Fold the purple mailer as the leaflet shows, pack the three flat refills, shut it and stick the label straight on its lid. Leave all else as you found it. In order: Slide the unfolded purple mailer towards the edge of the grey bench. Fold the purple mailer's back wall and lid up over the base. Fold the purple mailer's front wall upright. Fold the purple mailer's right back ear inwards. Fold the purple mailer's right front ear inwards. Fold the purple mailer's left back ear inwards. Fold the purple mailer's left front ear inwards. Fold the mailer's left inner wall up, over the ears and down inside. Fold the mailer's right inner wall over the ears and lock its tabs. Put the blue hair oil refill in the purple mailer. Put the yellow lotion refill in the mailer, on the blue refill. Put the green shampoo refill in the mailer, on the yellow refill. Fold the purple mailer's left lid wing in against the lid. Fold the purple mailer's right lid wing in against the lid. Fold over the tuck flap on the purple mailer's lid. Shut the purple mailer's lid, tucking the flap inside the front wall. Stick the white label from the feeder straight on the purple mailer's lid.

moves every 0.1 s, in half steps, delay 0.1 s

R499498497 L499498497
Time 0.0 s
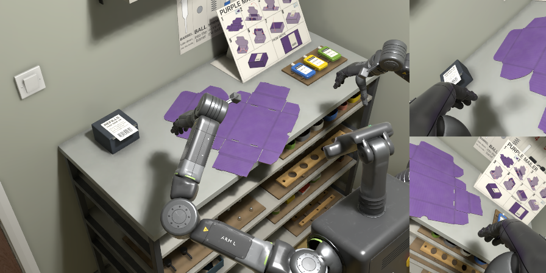C545 R616776577500600500438500578096t515488623i521606624m504606625r487607622l472604602e694774549 L490781531500600500563500422096t515512623i521394624m504394625r487393622l472396602e483770445

R500492496 L500492496
R502480494e497492503 L502480494e506500507
R502464494502500501500e495480502 L502462494502500501500e511492511
R502452494e493468502 L502450494e515482510
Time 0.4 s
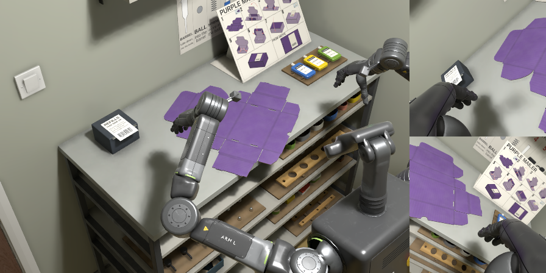C545 R616773577500600500437500578096t515488623i521606624m504606625r487607622l472604602e694772549 L490777531500600500563500422096t515512623i521394624m504394625r487393622l472396602e484769447

R502442494e490462505 L502444494e517472511
R500446496e490460503 L500446496e518468509
R499452497e494460500 L499454497e517468507
R498450499e496458499 L498452499e516464504
